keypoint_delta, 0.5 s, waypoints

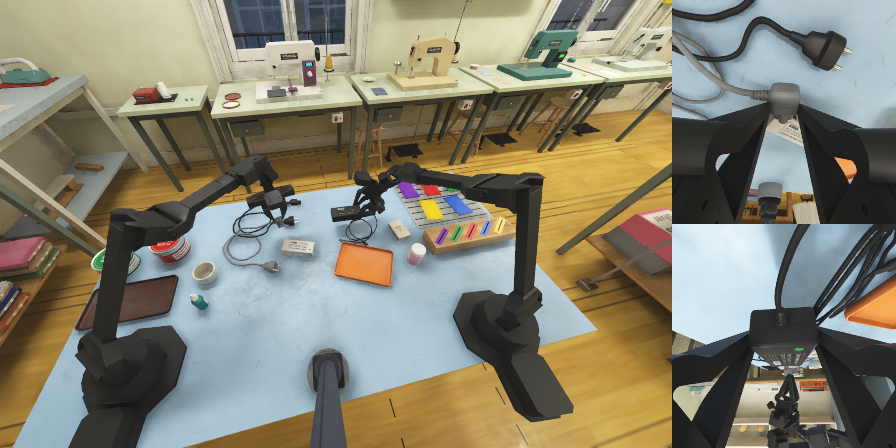R 73 596 579, -64 76 -11, 17 0 -99, 48. L -200 576 524, 12 97 -20, 90 -2 43, 25. Camera 665, 0 76 65, 100 0 0

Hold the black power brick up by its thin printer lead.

R494467422507504506497503514 L510477437515496530555495499
